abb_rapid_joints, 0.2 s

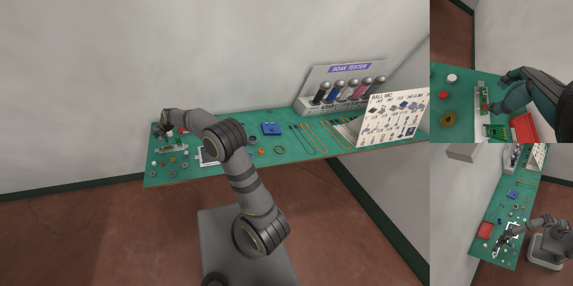R joints -24 39 7 79 17 29 -33, 538 324 898, 0 0 -100, 65 76 0, 44, tips 13 11 105, 20 68 106, 5 68 105. Torso joints 495. Base. Camera 15 145 1461, 62 -12 -78, -18 -98 0
MoveAbsJ [-24.2,38.5,7.2,79.2,16.9,28.6,-33.2], vmax, fine, tool0;
g_MoveTo 43.8;
Set_thumb [12.7,11.2,104.6];
Set_index [19.8,67.5,105.5];
Set_middle [5.2,67.6,105.2];
Set_torso [495.0];
Set_base [0.0,0.0,0.0];

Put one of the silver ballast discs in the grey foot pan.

MoveAbsJ [-32.8,37.2,5.3,87.7,15.4,19.9,-26.6], vmax, fine, tool0;
g_MoveTo 43.6;
Set_thumb [12.8,10.9,104.6];
Set_index [19.8,67.5,105.6];
Set_middle [5.2,67.1,105.4];
Set_base [0.1,-0.2,0.0];
